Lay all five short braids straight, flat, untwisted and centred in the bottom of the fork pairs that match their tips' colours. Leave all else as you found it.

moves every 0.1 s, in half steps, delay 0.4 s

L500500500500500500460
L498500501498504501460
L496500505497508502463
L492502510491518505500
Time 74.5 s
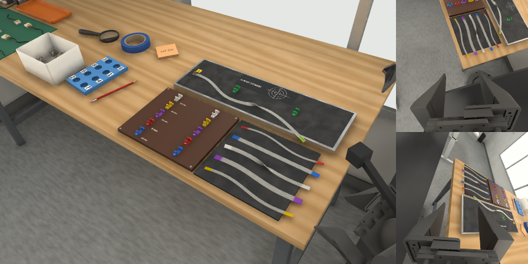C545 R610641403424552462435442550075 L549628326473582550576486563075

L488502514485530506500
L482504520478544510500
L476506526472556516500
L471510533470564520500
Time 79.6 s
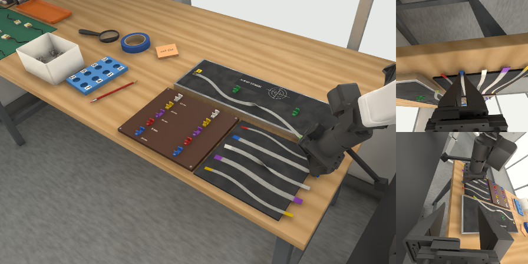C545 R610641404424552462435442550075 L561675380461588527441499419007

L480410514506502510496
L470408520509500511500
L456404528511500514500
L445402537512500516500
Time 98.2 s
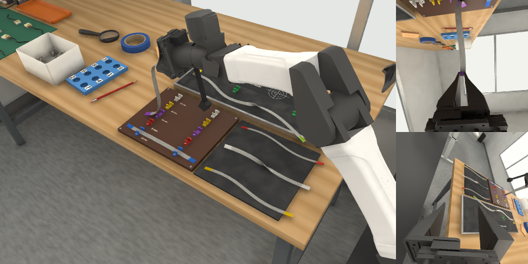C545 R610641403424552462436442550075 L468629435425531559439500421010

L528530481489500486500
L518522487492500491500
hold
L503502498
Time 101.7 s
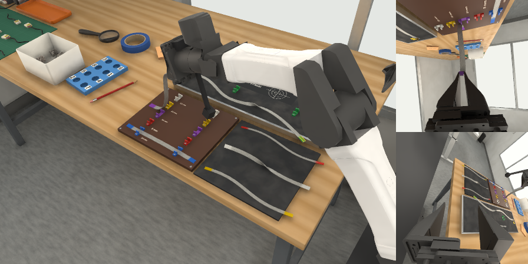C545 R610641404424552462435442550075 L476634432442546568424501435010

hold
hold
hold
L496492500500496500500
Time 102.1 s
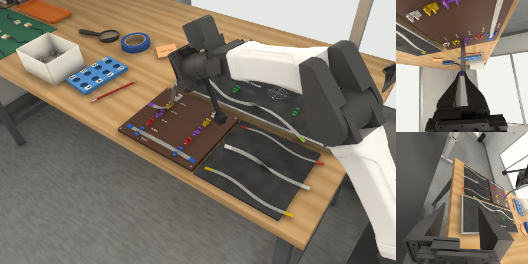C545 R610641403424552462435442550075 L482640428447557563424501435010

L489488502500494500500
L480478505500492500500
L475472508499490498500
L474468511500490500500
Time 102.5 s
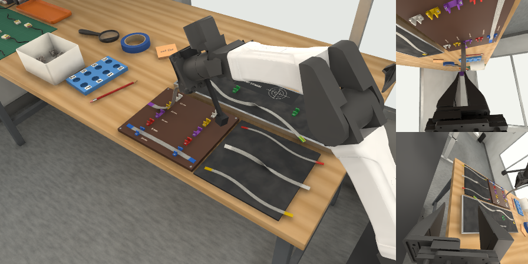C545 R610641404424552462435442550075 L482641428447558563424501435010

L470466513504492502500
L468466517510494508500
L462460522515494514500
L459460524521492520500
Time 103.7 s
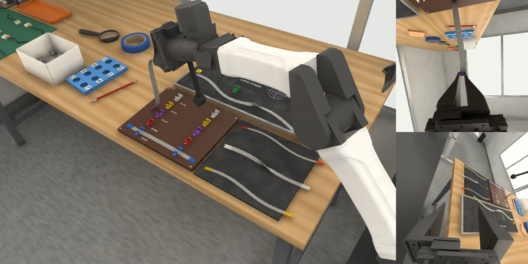C545 R610641403424552462435442550075 L465623436429529564433501426010

hold
L498498501
hold
hold
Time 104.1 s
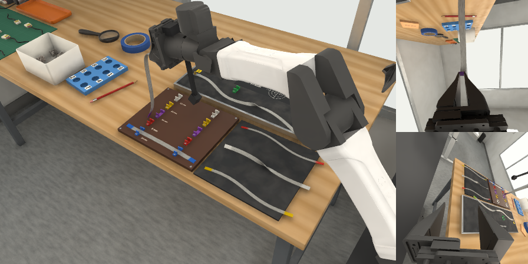C545 R610641403424552462435442550075 L463621437428523565433501426010

hold
hold
hold
hold
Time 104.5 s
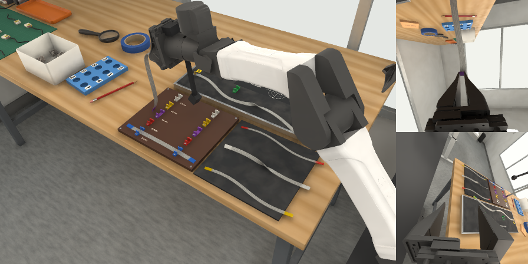C545 R610641403424552462435442550075 L463621437428523565433501426010

hold
hold
hold
hold
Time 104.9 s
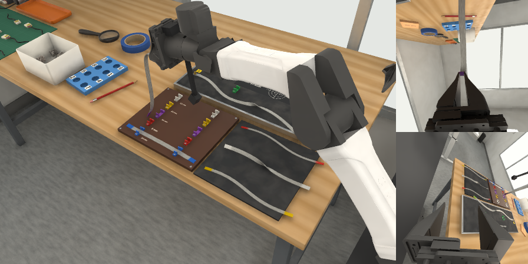C545 R610641403424552462435442550075 L463621437428523565433501426010

hold
hold
hold
hold
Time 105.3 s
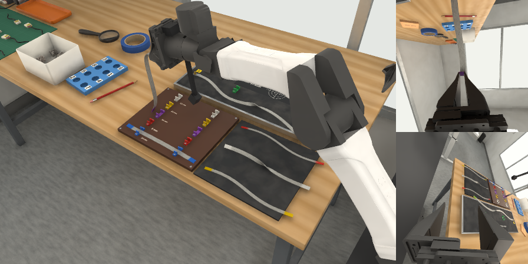C545 R610641403424552462435442550075 L463621437428523565433501426010

hold
hold
hold
hold
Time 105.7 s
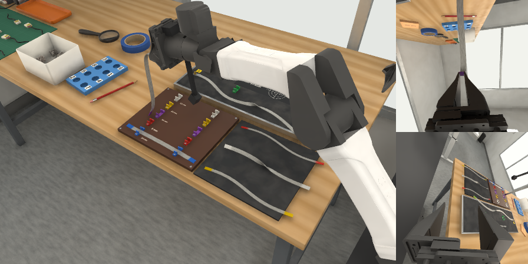C545 R610641403424552462435442550075 L463621437428523565433501426010

hold
hold
hold
hold
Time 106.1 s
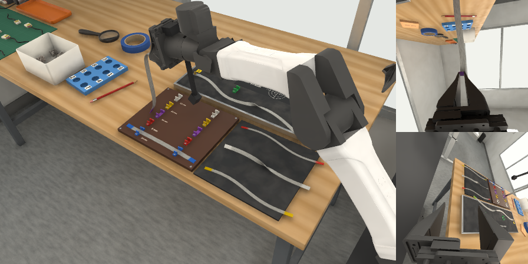C545 R610641403424552462435442550075 L463621437428523565433501426010

hold
hold
hold
hold
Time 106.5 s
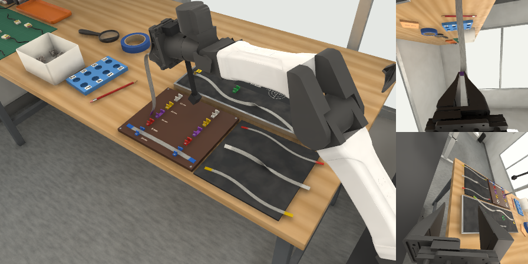C545 R610641403424552462435442550075 L463621437428523565433501426010

hold
hold
hold
hold
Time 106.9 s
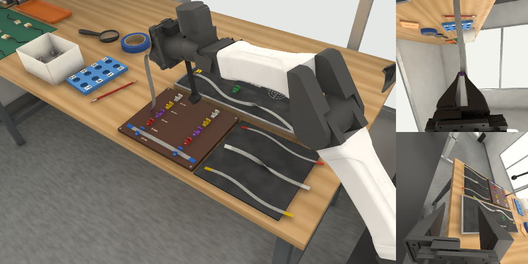C545 R610641403424552462435442550075 L463621437428523565433501426010

hold
hold
hold
hold
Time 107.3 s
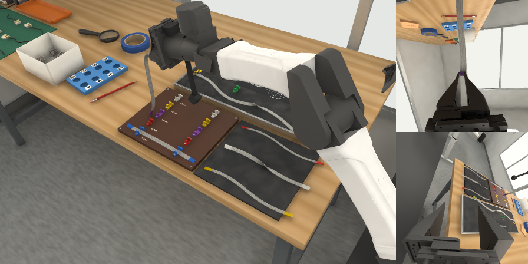C545 R610641403424552462435442550075 L463621437428523565433501426010

hold
hold
hold
hold
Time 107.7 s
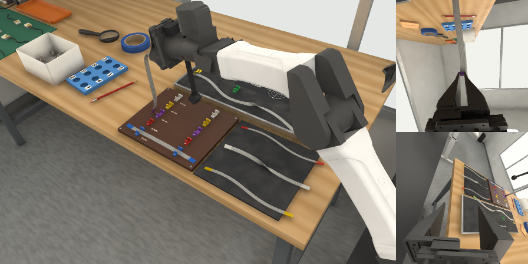C545 R610641403424552462435442550075 L463621437428523565433501426010

hold
hold
hold
hold
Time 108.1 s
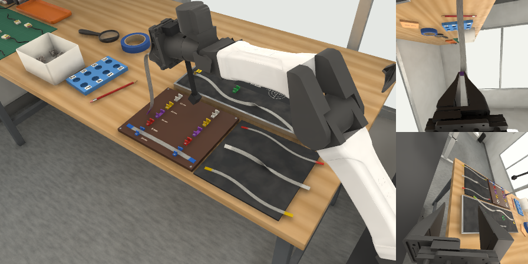C545 R610641403424552462435442550075 L463621437428523565433501426010

hold
hold
hold
hold
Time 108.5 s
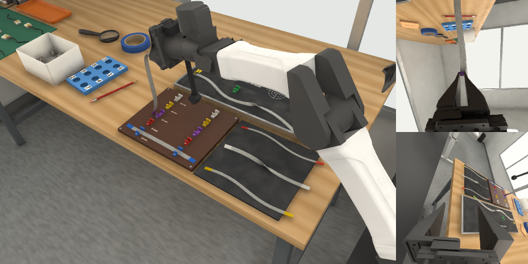C545 R610641403424552462435442550075 L463621437428523565433501426010

hold
hold
hold
hold
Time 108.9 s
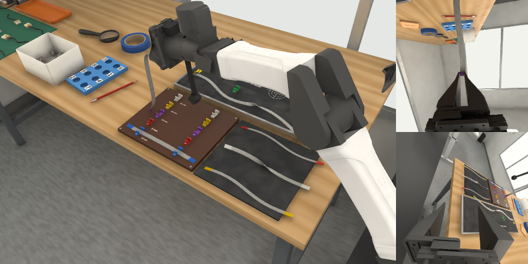C545 R610641403424552462435442550075 L463621437428523565433501426010

hold
hold
hold
hold
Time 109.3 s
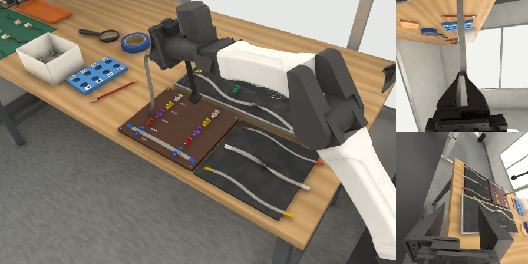C545 R610641403424552462435442550075 L463621437428523565433501426010

hold
hold
hold
hold
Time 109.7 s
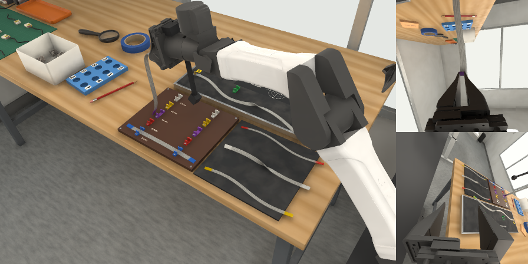C545 R610641403424552462435442550075 L463621437428523565433501426010

hold
hold
hold
hold
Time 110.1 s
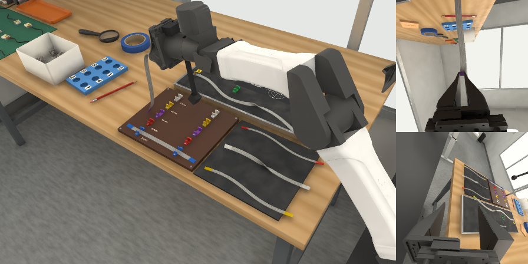C545 R610641403424552462435442550075 L463621437428523565433501426010

hold
hold
hold
hold
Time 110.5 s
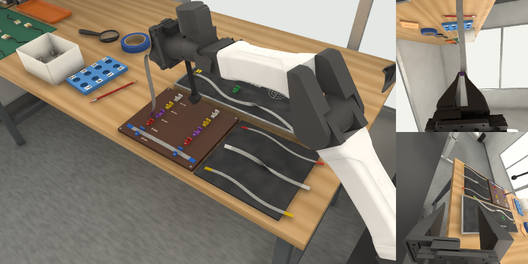C545 R610641403424552462435442550075 L463621437428523565433501426010

hold
hold
hold
hold
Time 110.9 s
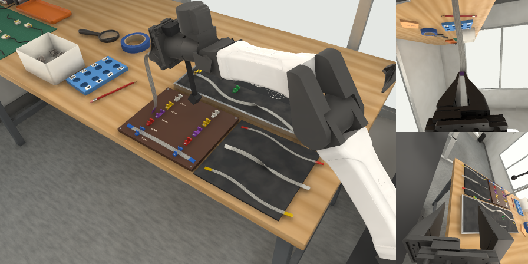C545 R610641403424552462435442550075 L463621437428523565433501426010

hold
hold
hold
hold
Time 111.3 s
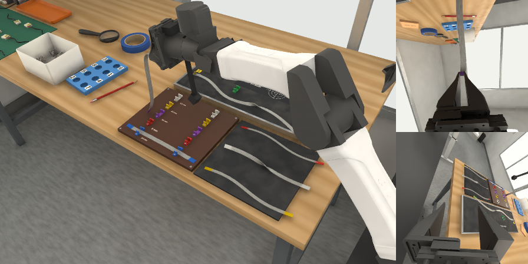C545 R610641403424552462435442550075 L463621437428523565433501426010

hold
hold
hold
hold
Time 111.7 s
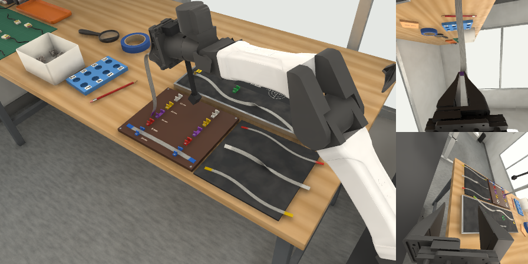C545 R610641403424552462435442550075 L463621437428523565433501426010

hold
hold
hold
hold
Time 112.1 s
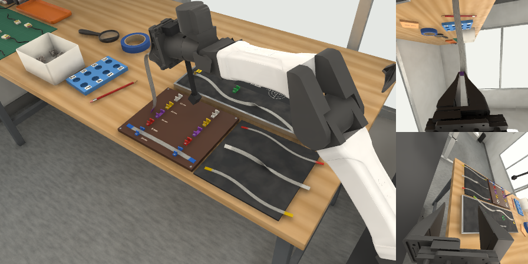C545 R610641403424552462435442550075 L463621437428523565433501426010

hold
hold
hold
hold
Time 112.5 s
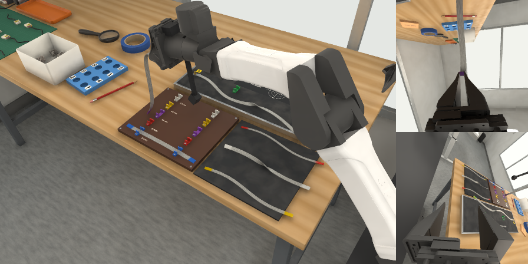C545 R610641403424552462435442550075 L463621437428523565433501426010

hold
hold
L501500502
L502504503
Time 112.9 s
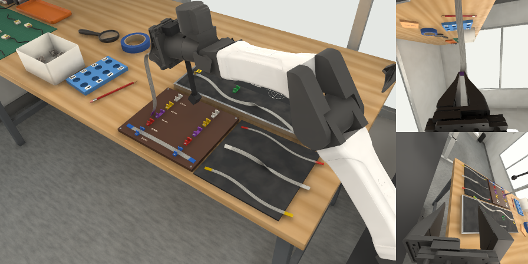C545 R610641403424552462435442550075 L463621437428523565433501426010

L504508502500502500500
L506508503
L508510505500502500500
L506510503500502500500
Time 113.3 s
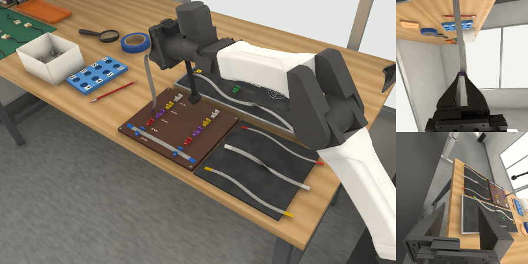C545 R610641403424552462435442550075 L463621437428523565433501426010

L505506501500502500500
L504508500499502498500
L506508499499500498500
L509508499499500498500
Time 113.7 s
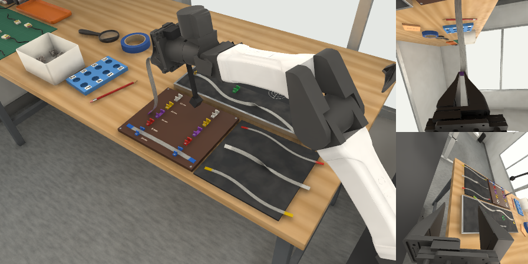C545 R610641403424552462435442550075 L465624438429524566432501426010

L509510495496500498500
L512512493495500496500
L518516487493500492500
L525522483490500487500
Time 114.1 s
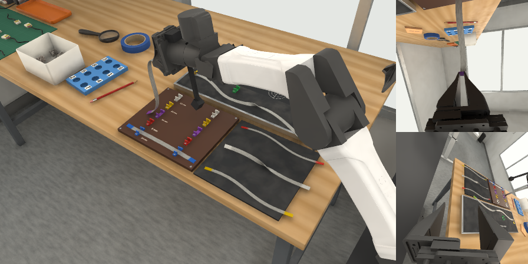C545 R610641403424552462436442550075 L466626437429525566432501427010

L531524477485500483500
L535526472483500482500
L538528470482500481500
L538528470482500481500
